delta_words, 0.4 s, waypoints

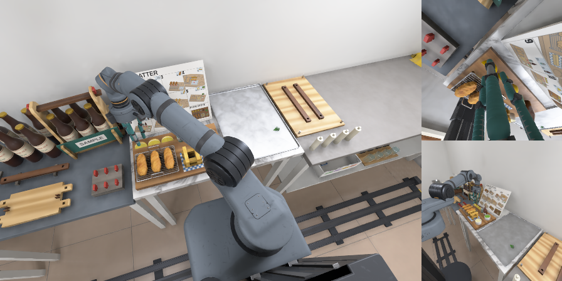R -340 735 490, 5 98 -19, -27 19 94, 42. Base. Camera 800, 0 84 55, 100 0 0

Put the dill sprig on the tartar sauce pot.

R right 50 up 85 away 7 cw 7 tipright 1
